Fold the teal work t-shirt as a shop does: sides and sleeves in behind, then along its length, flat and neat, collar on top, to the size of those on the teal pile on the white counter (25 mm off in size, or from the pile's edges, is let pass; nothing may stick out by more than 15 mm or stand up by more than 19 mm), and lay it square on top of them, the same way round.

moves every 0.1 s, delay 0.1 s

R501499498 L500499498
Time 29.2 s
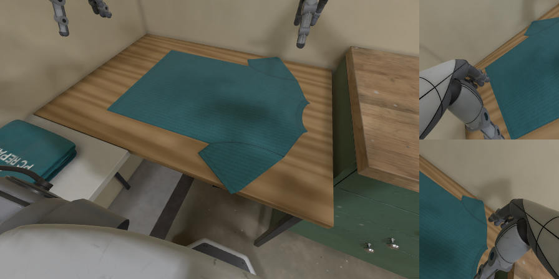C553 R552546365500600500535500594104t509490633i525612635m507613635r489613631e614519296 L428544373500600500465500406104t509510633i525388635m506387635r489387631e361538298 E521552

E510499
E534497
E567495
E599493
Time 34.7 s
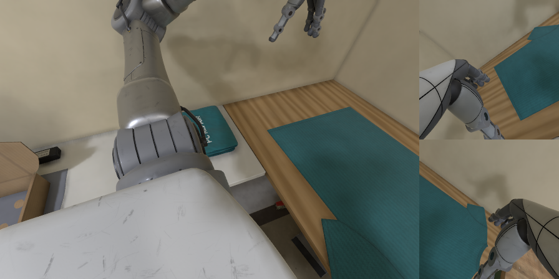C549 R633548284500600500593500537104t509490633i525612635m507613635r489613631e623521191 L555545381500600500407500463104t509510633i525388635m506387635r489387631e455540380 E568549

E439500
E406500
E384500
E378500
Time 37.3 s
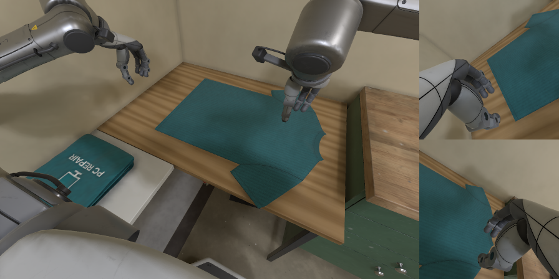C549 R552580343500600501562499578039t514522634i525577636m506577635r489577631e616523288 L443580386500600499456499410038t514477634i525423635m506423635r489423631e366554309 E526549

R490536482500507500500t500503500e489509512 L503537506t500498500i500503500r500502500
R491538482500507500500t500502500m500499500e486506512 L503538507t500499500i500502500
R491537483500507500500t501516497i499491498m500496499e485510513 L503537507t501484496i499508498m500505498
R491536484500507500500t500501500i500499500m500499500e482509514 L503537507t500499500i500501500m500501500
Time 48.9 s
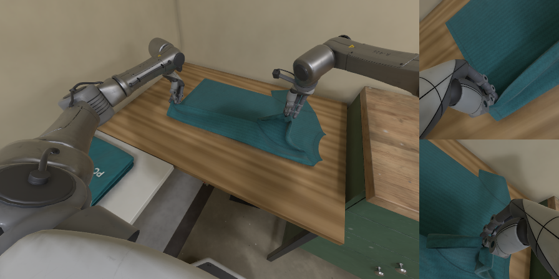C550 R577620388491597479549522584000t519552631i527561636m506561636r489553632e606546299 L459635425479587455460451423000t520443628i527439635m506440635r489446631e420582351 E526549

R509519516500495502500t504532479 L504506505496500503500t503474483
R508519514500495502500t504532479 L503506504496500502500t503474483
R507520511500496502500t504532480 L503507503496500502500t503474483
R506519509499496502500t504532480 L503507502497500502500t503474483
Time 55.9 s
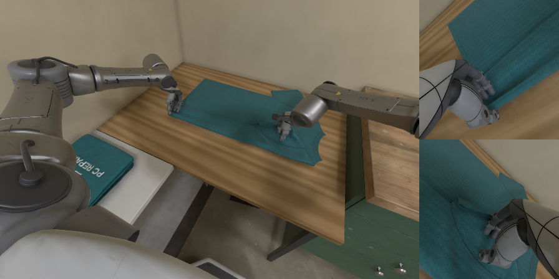C549 R577645383497600495526505596029t515528634i525573635m507574635r489575631e614556293 L457644421485594469457466417030t515472634i525426635m507426635r489426631e402563347 E526549

R501499512 L505499507
R501499512 L505499508
R501499512 L505498508
R501500512 L505498508
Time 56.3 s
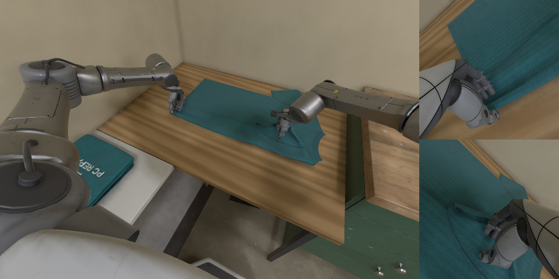C549 R577645389497600495526505596029t515528634i525573635m507574635r489575631e611558296 L459644425485594469457466417030t515472634i525426635m507426635r489426631e406564349 E526549

R501499513 L505499507
R500499513 L505499507
R501499513 L505499507
R501499513 L505499507
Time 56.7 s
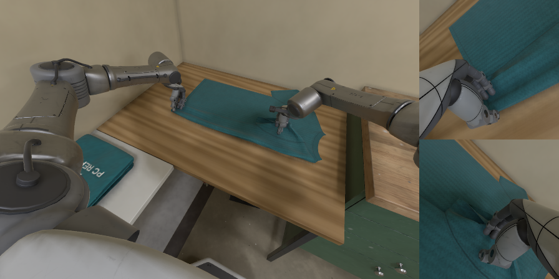C549 R577645395497600495526506596029t515528634i524573635m507574635r489575631e606561298 L461644428485594469457466417030t515472634i525426635m507426635r489426631e410565351 E526549

R501499513 L505498508
R500499512 L505498508
R501499512 L505499507
R501499512 L505499507
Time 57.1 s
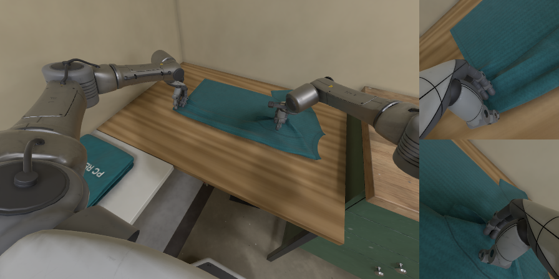C550 R577645401497600495526506596029t515528634i524573635m507574635r489575631e601563300 L463644432485594469457466417029t515472634i525427635m507427635r489426631e413566352 E526549

R501499512 L505499507
R501499513 L505498508
R501499513 L505498508e519501507
R501499512 L506499507
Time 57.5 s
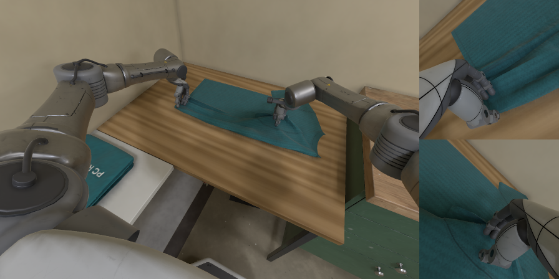C549 R578645407497600495526506596029t515528634i524573635m507574635r489575631e594567303 L465644436485594469457466417029t515472634i525427635m507427635r489426631e418567354 E526549

R500498512501500499500 L505499507i499499500
R500497511 L505498506
R500492506502501499500 L503491505503500499500
R501485502502503499500 L502484503505500498500
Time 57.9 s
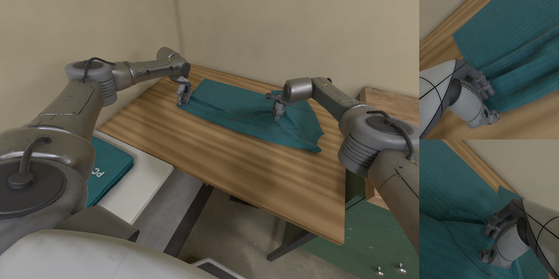C550 R578645413498600495526505596029t515528634i524573635m506574635r489575631e581570306 L466644439485594469457466416030t515472634i524426635m507427635r489426631e424567356 E526549

R501478501503504499500 L502478501506500497500i501500500
R500476500503504499500 L502476501507500497500
R501476500503504499500 L502478501507500497500
R500481500502503499500 L502481501505500497500
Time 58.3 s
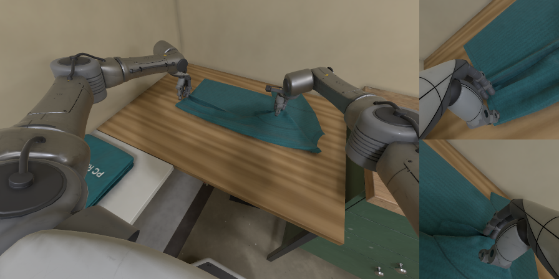C550 R578636415499600500532501595029t515528634i524573635m507574635r489575631e584564307 L468634441490597480455477413030t515472634i525426635m507426635r489426631e417563354 E526549

R500488500 L501489500503500498500
hold
hold
L500498498
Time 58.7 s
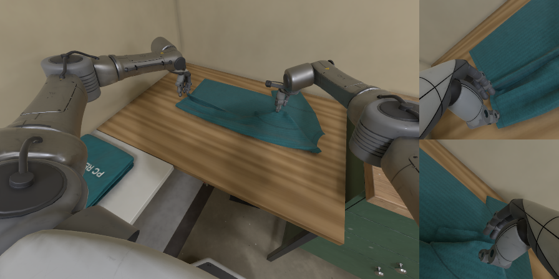C550 R578633416500600500533500594029t515528634i524573635m507574635r489575631e583562307 L468632442491598482455480413030t515472634i525426635m507426635r489426631e415562353 E526549

hold
hold
hold
R501499497 L500498498
hold
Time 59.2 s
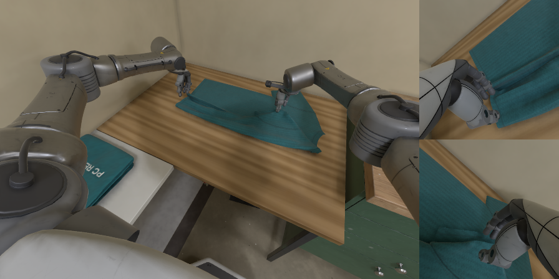C550 R578633416500600500533500594029t515528634i524573635m507574635r489575631e583562307 L468632442491598482455480413030t515472634i525426635m507426635r489426631e415562353 E526549

hold
hold
hold
R500498495 L500498497 B501500500
R500498494 L500498496 B502500500
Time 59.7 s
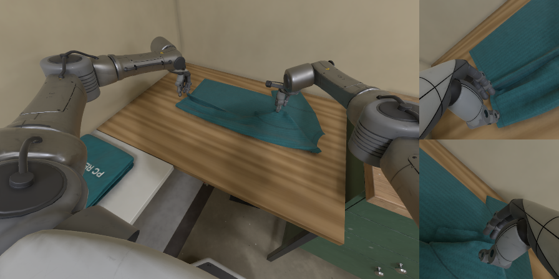C550 R579633416500600500533500594029t515528634i524573635m507574635r489575631e583562307 L468632442491598482455480413030t515472634i525426635m507426635r489426631e415562353 E526549

R499498493 L500499495 B503501500
R498499493 L499499494 B505501500
R498498492 L498499493 B506501500
R498498491 L499499492 B507501500
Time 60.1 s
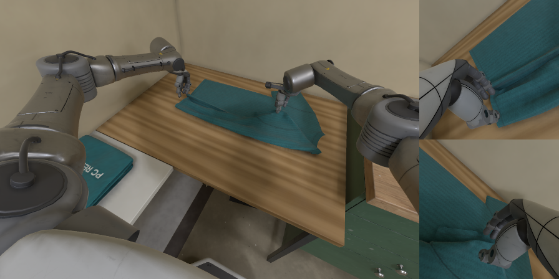C550 R578633414500600500533500594029t515528634i524573635m507574635r489575631e587561307 L467632440491598482455480413030t515472634i525426635m507426635r489426631e413562352 E526549

R499498489 L499498491 B507501500
R498498488 L498498490 B508501500
R497498488 L497499488 B510502500
R497499488 L497499488e494496497 B511502500
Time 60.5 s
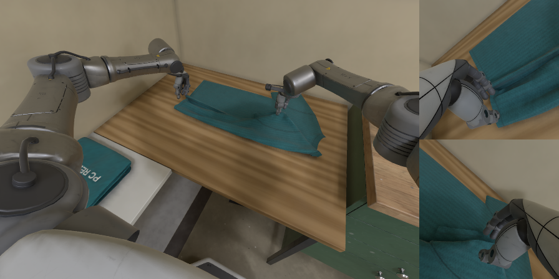C549 R577633411500600501533499594029t515528634i524573635m507574635r489575631e591559305 L466632437491598482455480413030t515472634i525426635m507426635r489426631e410561351 E526549

R496500487 L497499489 B511502500
R497499486 L498498487 B512502500
R497498485 L496497485 B513502500
R496498484 L496498485 B514502500
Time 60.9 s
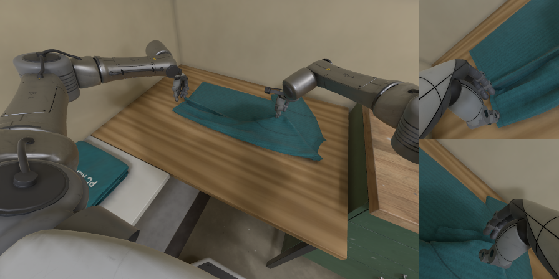C549 R576633406500600501533499594029t515528634i524573635m507574635r489575631e596556303 L465631432491598482455480413030t515472634i525426635m507426635r489426631e405559348 E526549

R496499484 L496499485 B514502500
R496499484 L496499484 B515502500
R495499483 L496499484 B516502500
R496498483 L496499483 B516503500
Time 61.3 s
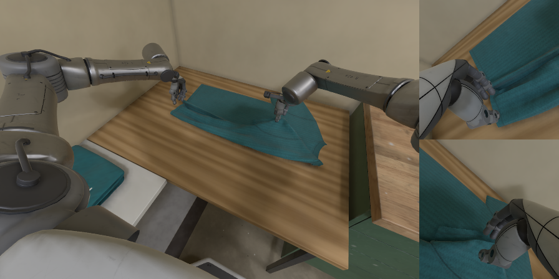C549 R574633399500600501533499594029t515528634i524573635m507574635r489575631e603551301 L463632425491598483455480413030t515472634i525426635m507426635r489426631e399558345 E526549

R496499483 L496499483 B516503500
R496499482 L495498482 B516503500
R495499482 L495499482 B517503500
R496499482 L496499482 B517503500
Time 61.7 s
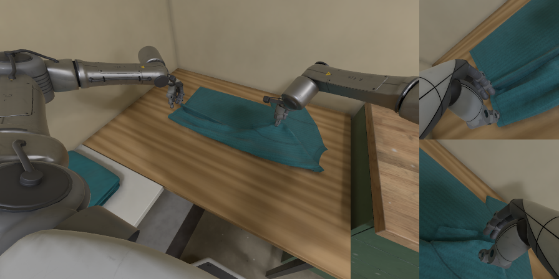C549 R572633393500600501533499594029t515528634i524573635m507574635r489575631e606549298 L461632419491598483455480413030t515472634i525426635m507426635r489426631e394556341 E526549

R496499483 L496499483 B517502500
R495499482 L496499482 B517502500
R495499482 L495498482 B517503500
R495499482 L495498482 B517503500
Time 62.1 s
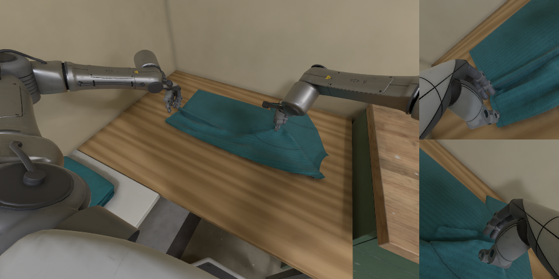C549 R569633385500600501533499594029t515528634i524573635m507574635r489575631e609545297 L459631411491598483455480413030t515472634i525426635m507426635r489426631e388554338 E526549

R495499482 L495500483 B517503500
R496499483 L496499483 B516503500
R496500484 L496498484 B515502500
R496499484 L496499484 B515502500
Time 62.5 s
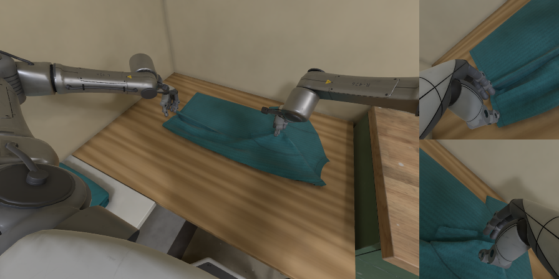C550 R567633378500600501533500594029t515528634i524573635m507574635r489575631e612543295 L457632404491598482455480413030t515472634i525426635m507426635r489426631e385551334 E526549

R496498484 L496498484 B515502500
R496499485 L496499485 B515503500
R496500485 L496500486 B514502500
R497499486 L497499487 B513502500
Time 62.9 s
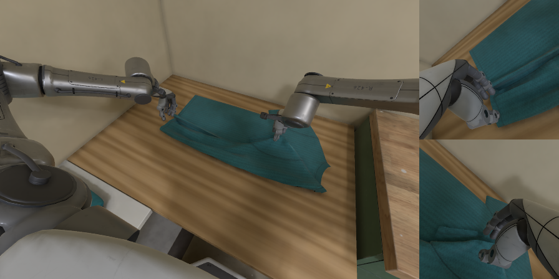C549 R566633372500600501533500594029t515528634i524573635m507574635r489575631e614542294 L455632398491598482455480413030t515472634i525426635m507426635r489426631e381549330 E526549

R497499487 L498498486 B512502500
R497499487 L497498487 B511502500
R497499488 L497499489 B510502500
R498499490 L498499490 B509502500
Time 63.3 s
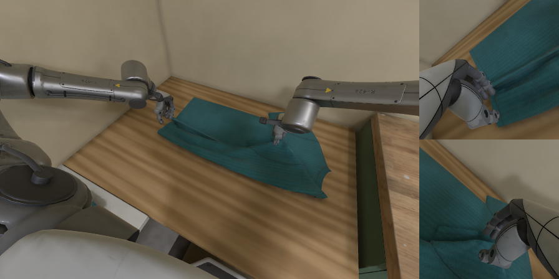C549 R564633367500600501533500594029t515528634i524573635m507574635r489575631e615541293 L453632393491598482455480413030t515472634i525426635m507426635r489426631e379548328 E526549

R498499491 L498499491 B509501500
R498499492 L498499491 B508501500
R498499492 L499498492 B507501500
R499500493 L499498494 B505501500
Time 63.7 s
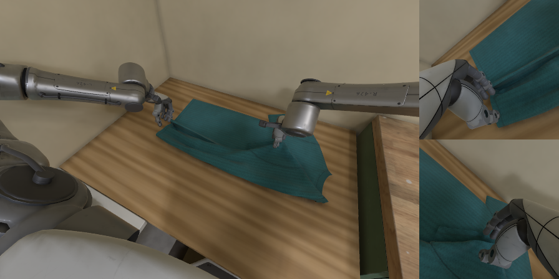C549 R563633364500600500533500594029t515528634i524573635m507574635r489575631e616540292 L453632390491598482455480413030t515472634i525426635m507426635r489426631e378546326 E526549

R499499495 L499499495 B504501500
R499499495 L499499495 B503501500
hold
L500499498 B501500500
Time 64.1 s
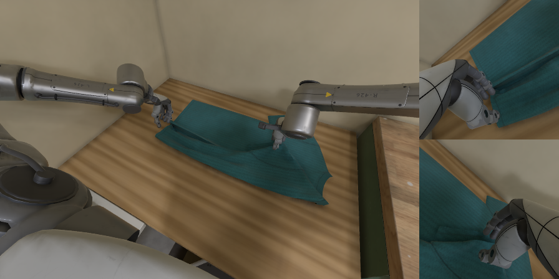C549 R563633363500600500533500594029t515528634i524573635m507574635r489575631e616540292 L452632389491598482455480413030t515472634i525426635m507426635r489426631e377546325 E526549

hold
hold
hold
hold
R504499501500498500500t500502500i500498500m500498500r500498500 L500501499502500499500t501497500i500502500m500503500r500503500
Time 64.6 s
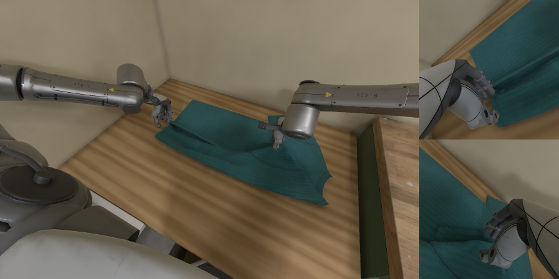C549 R563633363500600500533500594029t515528634i524573635m507574635r489575631e616540292 L452632389491598482455480413030t515472634i525426635m507426635r489426631e377546326 E526549

R508499503501495500500t501506499m500499500 L501504498503501499500t501495500i500504500m500505500r500505500
R510500504501493500500t500501500i500499500 L501506498504501498500t501495500i500504500r500505500
R510502505501491500500m500499500 L501507498505501497500t501495500i500505500m500505500r500505500
R509503505501490500500 L501508498505502497500t501496500i500505500m500504500r500504500
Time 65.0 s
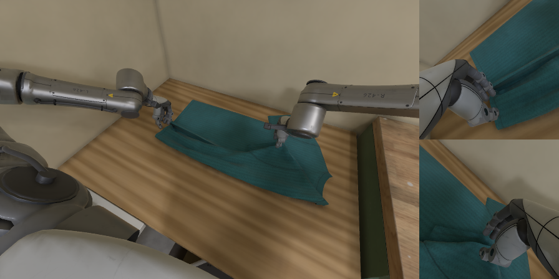C549 R566633365500600501526499597025t515531634i524571635m506573635r489573631e618540291 L452634389493599487454485413021t516467634i525430635m507431635r489431631e376547325 E526549

R509504504501491500500 L501509498505502497500t500500499i499500500m499500500
R508505503501491500500 L501509499506502497500t501490497i499505498m500503499
R506506502501490500500 L501509498506502497500t500499500i500501500m500501500
R504507501501491500500 L501509498505501497500t500495499i500503499m500502499
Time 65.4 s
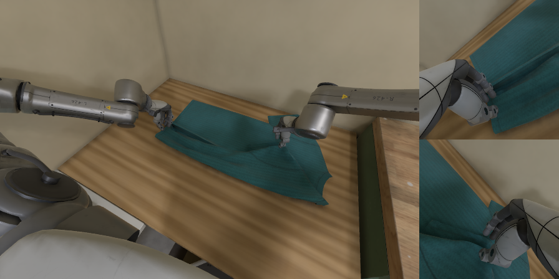C549 R570636367500600502509498600026t515530634i524572635m506572635r489573631e621542288 L453639389498600496450495413009t517460633i524435634m506435635r489434631e374550322 E526549

R502509500501493500500 L501508498505501497500t501485494i499509497m500505498
R501513499501496500500 L501507498504502498500t503472488i498516494m500509497
R500515499 L500506498503501498500t502480491i499512496m500506498
R500510499 Lt500491496i499507498
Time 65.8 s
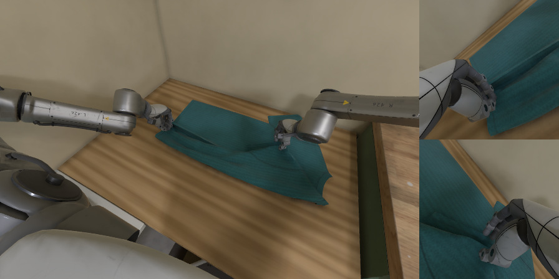C549 R570642368500600503502497600026t515530634i524572635m506572635r489573631e622545288 L453642389501600502449502414000t519449629i524440633m506442632r489434631e373554321 E526549

L500500499501500500500t497516505i501495502m500493503
hold
Li501495502
hold
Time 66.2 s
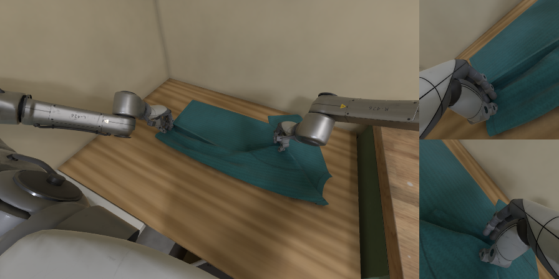C549 R570643368500600503503497600026t515530634i524572635m506572635r489573631e622546288 L453643389501600502449503414012t516463634i525435635m506435635r489434631e373555321 E526549

hold
L501499499
R501500501
Lt500499500
hold
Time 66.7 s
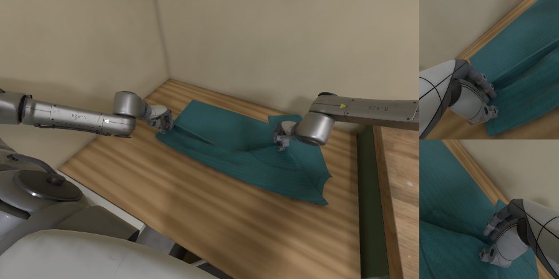C549 R570643368500600503502497600026t515530634i524572635m506572635r489573631e621546288 L453643389501600502449503414014t516465634i525434636m506435635r489434631e373555321 E526549

hold
R500501499 L501502499
R500502499 L501504499
R500504499 L500506499
R501504498 L500507498
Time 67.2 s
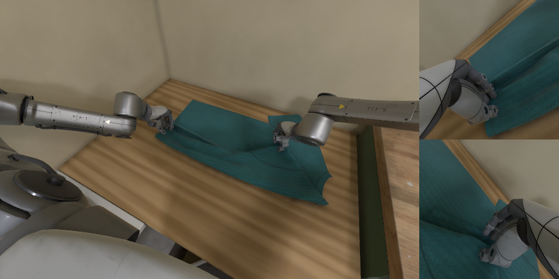C549 R570644369500600503503497600026t515530634i524572635m506572635r489573631e621547289 L454644389501600502449503414013t516464634i525434636m506435635r489434631e373556321 E526549

R501504498 L500506498i499501500
R500503498 L500505499
R500502498
hold
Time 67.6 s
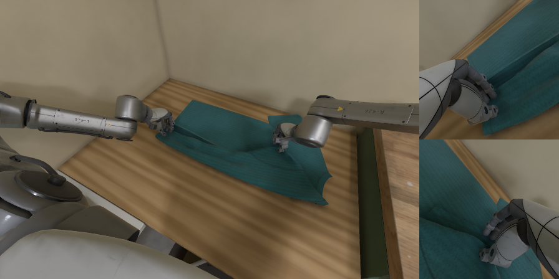C549 R570646368500600503503497600026t515530634i524572635m506572635r489573631e621548289 L453647390502600503449503414012t516464634i525435636m506435635r489434631e373558321 E526549

hold
Rt500502500i500498500m500498500r500497500 Li500500499
Rt501510498i500495499r500494500 Lt500501500
Rt502520494i499489497m500495498 Lt500501501i500499500
Rt503526490i499486495m500493497r500496500
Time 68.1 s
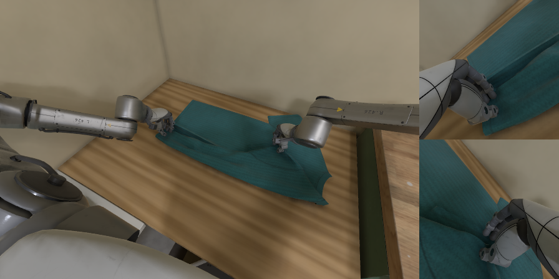C549 R570646368500600503503497600022t516532634i525570635m506570635r489570631e621548289 L453647390502600503449503414012t516464634i525435635m506435635r489434631e373558321 E526549

Rt502521492i499488496m500493498r500497500
Rt500512495 Li501499500
Rt500510496m500497500r500498500 Lm500499500
Rt500510496i498490497m500496500r500497500 Lt500501500
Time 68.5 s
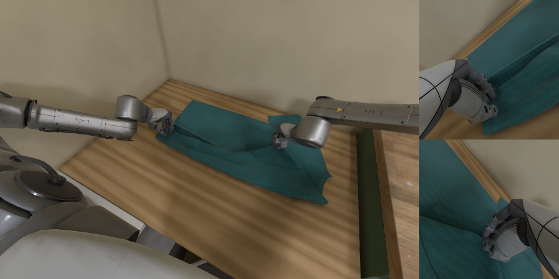C549 R570646368500600503503497600000t519551629i525563633m506563633r489565631e621549289 L453646390502600502449503414012t516464635i525435635m506435635r489434631e373558321 E526549

Rt500511496i498489497m500496499 Lm500499501
Rt500511495i498488496m500496499r500497500 Li500500501
Rt500510496i499488496m500497499r500497500
Rt500510495m500497499
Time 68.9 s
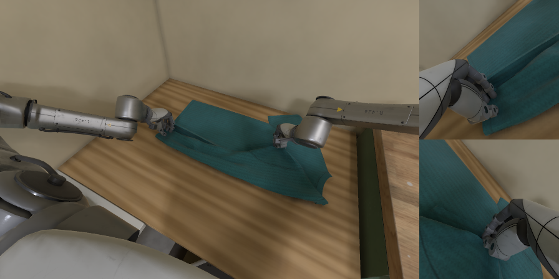C549 R570646368500600503503497600000t520553628i524561634m507560633r489561631e621548289 L453646390501600502449503414012t516464634i525435635m506435635r489434631e373558321 E526549

Rt500511495i499487495r500498500
Rt500511495m500497499r500498500 Lm500498500
Rt500511495 Lt500501500
Rt500511495
Rt500511495i497487495 Li499499500
Rt500511495
Rt500511495m499497500 Lm501499501
Rt500512495i498486495r500499500 Li500498500
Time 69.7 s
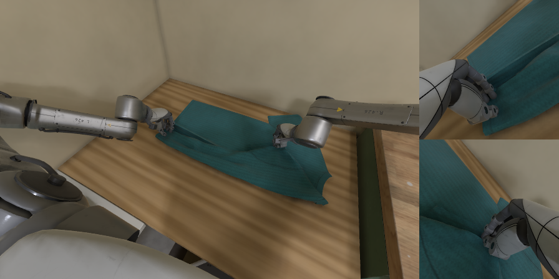C549 R570646368500600503503497600000t520554629i525561635m507558632r489558631e621548289 L453646390502600503449503414013t516464634i524435635m506434635r489434631e373558321 E526549

Rt500512494i498485494
Rt500513494m500497499r500498500 Lm500500501
Rt500513494i497485494 Lm499500500
Rt500513494 Li501499501
Rt500513494i496484494
Rt500513494m500498499r500499500
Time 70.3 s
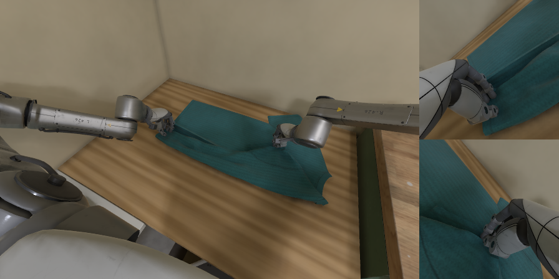C549 R570646368500600503503497600000t520555629i525561635m506555632r489556631e621548289 L453646390502600503449503414013t516464634i525435635m506434635r489434631e373558321 E526549

Rt500513493
Rt501514493i497483493m500498499
Rt501514493
Rt501514493
R500497499t501514493 L500502498
R500490498t501514493r500499500 L499502497m501500500
R500484496499501500500t501514493 L499502495
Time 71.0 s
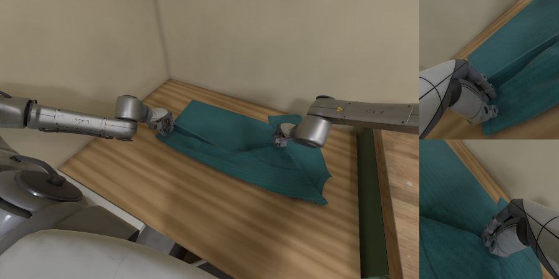C549 R570644368500600503503497600000t520555630i525561636m506554632r489555631e621547289 L453646389502600503449503414013t516464634i525435636m506434635r489434631e373558321 E526549

R499481495t501514493 L498502494
R498480494499501500500t501514493m500498499 L498502494i500499500
R498479493499501500500t501514493 L497502494500500500500
R498477492499502500500t501514493 L497502494m499501500
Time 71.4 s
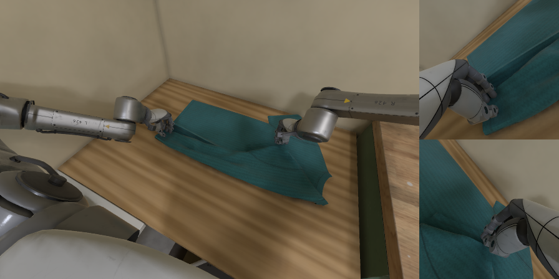C549 R569636366500600502504498600000t520555630i526561636m506554632r489554631e622541287 L453646388502600503449503414014t516464634i525433636m507434635r489434631e372558320 E526549

R498477490498502500500t501514493 L497502493t500502501i500501500
R497477489499502500500t501514493r500501500 L497502493
R497476487499503500500t501514493 L497502493i499502500
R496479487500503501500t500512494 L498502493i499502499
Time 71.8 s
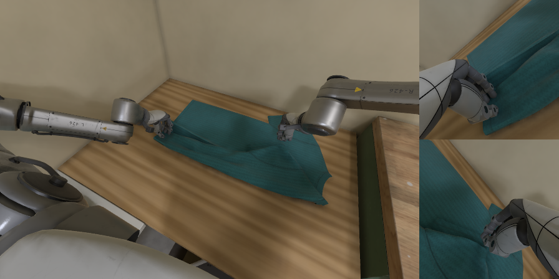C549 R568626362500600500508500600000t520555630i526561636m506554632r489555631e624534285 L452646386502600503449504414013t516463634i525434636m506435635r489434631e371557319 E526549

R497488492t501504498i498489496m500501501 Lt500503500
Rt499495501i499494498m500503502 L499502497
Rt498490503i499498500m500504503
Rt498491502i499498500m500504502
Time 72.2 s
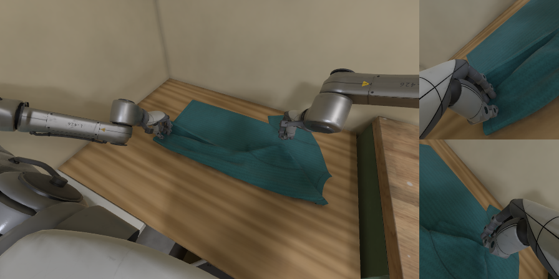C549 R567623360500600500509500600000t519550631i526560636m506556634r489555631e624532284 L451647385502600503449504414013t516464634i524435635m506436635r489434631e371557318 E526549

Li501501500m500499500
Rt498492501i500503500m500503500r500507500
R501500501498500500500t498490501i500507500m500506500r500509500 L499502497
R502500505495499500500t498489501i500509500m500509500r500512500 L498502496
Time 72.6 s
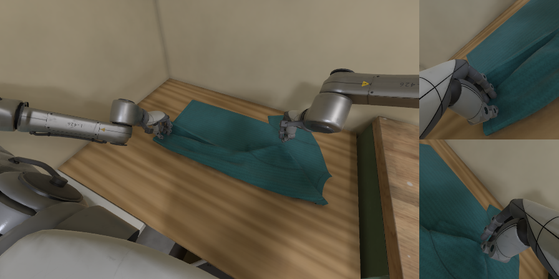C549 R568623360500600499509501600006t517539633i525562636m506561635r489561631e624532284 L451647385502600503449504414013t516464634i525435635m506435635r489434631e371556318 E526549

R502501507493498500500t498489501i500510500m500511500r500510500 L498501495
R502502508493498500500t498491501i500509500m500510500r500510500 L498501494
R501504508492498501500 L497502494t499502501
R501506509492498501500t500498501i500502500 L497501494
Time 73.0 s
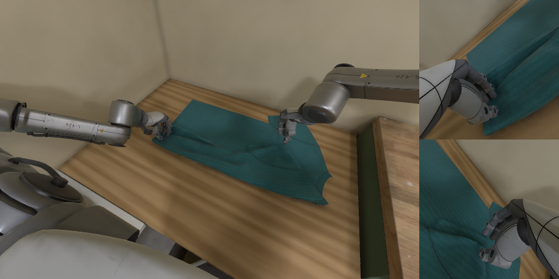C549 R568624363500599490507510599028t515528634i525573636m506572635r489572631e622533286 L451647384502600503449503414013t516464634i525435635m506435635r489434631e371556317 E526549

R502508508491498501500 L497501493i499501500m501499500
R501511507490497501500 L497502493
R501513506490497501500 L497502493
R501514506491497500500 L497502492m500500501
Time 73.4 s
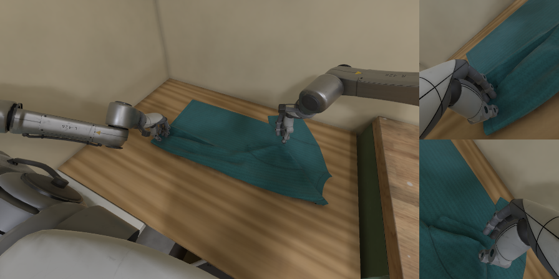C549 R568628366499597475503525597030t515527635i525574636m506574635r489574631e619539290 L449646382502600503449503414013t516464634i525435635m507434635r489434631e370555316 E526549

R501515504491498500500 L497502491t499503501i500501500
R501515502491498500500 L497502492
R501517500494498500500 L496502492
R500518500 L496502492m499500500
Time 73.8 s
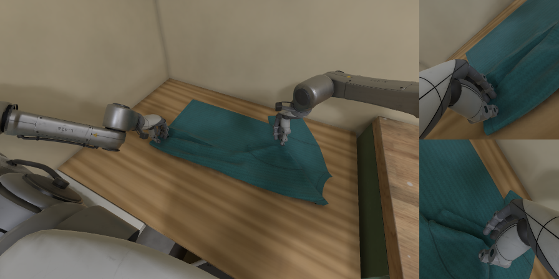C549 R569635368500592461499539592030t515527635i525574636m506574635r489574631e614547295 L448646379502600503449504414013t516464635i525435636m507435636r489434631e369554315 E526549

R500519499 L496502492
R500518499 L497502492t499504500
R500512501 L497502492
R500505505 L497502492i500502500
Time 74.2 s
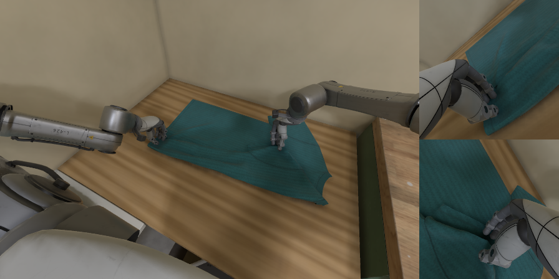C549 R569643368500592461499539592030t515527635i525574636m506574635r489574631e612553296 L447646377502600503449503414013t516464634i525435636m506435636r489434631e368552313 E526549

R499500507 L497502492
R499499507t500500499 L497502493
R500498507 L497502494
R500499507 L497502494t500502501m501500500
